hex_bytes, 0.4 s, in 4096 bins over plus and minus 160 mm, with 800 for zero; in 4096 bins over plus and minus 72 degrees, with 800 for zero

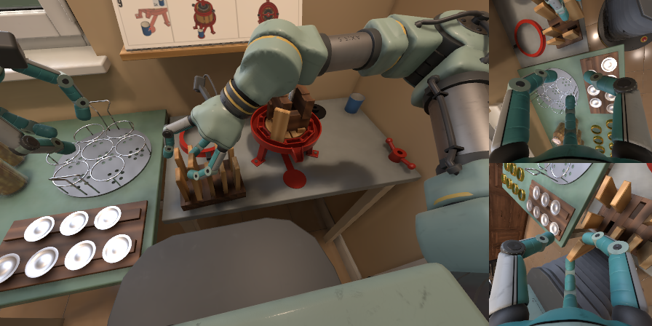R -113 302 251, -65 75 -12, 75 66 7, 49, tips 0 -37 147, 27 14 148, -26 14 148. L -266 195 218, 20 95 26, 43 15 -89, 48, tips 0 32 146, 28 -16 147, -28 -16 147. Base. Head -11 51. Camera 522, 0 78 63, 100 0 0

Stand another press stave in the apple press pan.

9519E630C7FD903906C3F8008008008008008008008008008038087FC800800800AA5800800800800800800800800800800800800800800
